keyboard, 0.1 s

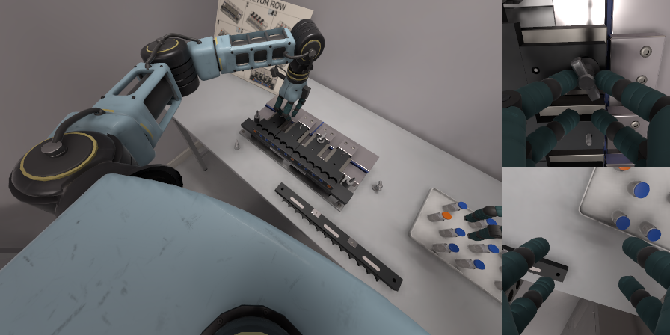R 484 355 28, 0 100 0, 94 0 -34, 56, tips 19 -36 131, 19 36 131, -19 36 131, -19 -36 131. L 126 441 428, 0 100 0, 72 0 70, 12, tips 19 14 130, 19 -14 130, -19 -14 129, -19 12 130. Base. Camera 550, 0 90 44, 100 0 0

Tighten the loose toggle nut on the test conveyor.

L> a3 s1 e12 j1 x1 index 0 -5 0 ring 0 -3 1
